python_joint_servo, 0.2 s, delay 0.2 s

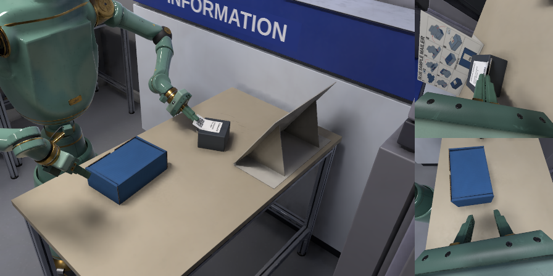R joints 54 56 -49 91 122 -86 -47, 510 -268 174, 12 57 -81, 99 3 17, 44. L joints 39 57 -70 113 2 -63 27, 526 281 96, 88 2 -48, -46 -19 -86, 0. Torso joints 350. Base. Camera 1329 -790 961, -46 67 -58, 81 59 3
right.servo_j([0.944, 0.986, -0.862, 1.593, 2.133, -1.495, -0.827])
right.gripper.move(0.044)
left.servo_j([0.677, 0.994, -1.229, 1.964, 0.030, -1.108, 0.472])
left.gripper.move(0.000)
torso.move(0.350)
base.move(0.000, 0.000, 0.000)

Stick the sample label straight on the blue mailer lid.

right.servo_j([0.943, 0.987, -0.862, 1.595, 2.133, -1.495, -0.827])
left.servo_j([0.694, 1.012, -1.218, 1.997, 0.074, -1.125, 0.452])
